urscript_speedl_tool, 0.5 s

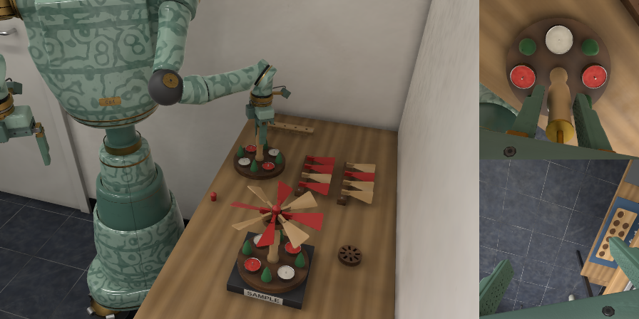R -472 532 725, 0 100 0, 97 0 22, 110. L 65 726 1125, 0 100 -1, 25 -1 -97, 34. Base. Camera 1631, 0 59 81, 100 0 0

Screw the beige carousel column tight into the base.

speedl(in_tool([0.000, 0.000, 0.000, 0.00, 0.00, 0.00]), a=5) # right
rq_move(0) # right
speedl(in_tool([0.000, 0.002, -0.001, 0.00, 0.00, -2.07]), a=5) # left
rq_move(177) # left
set_base([0.000, 0.000, 0.000])
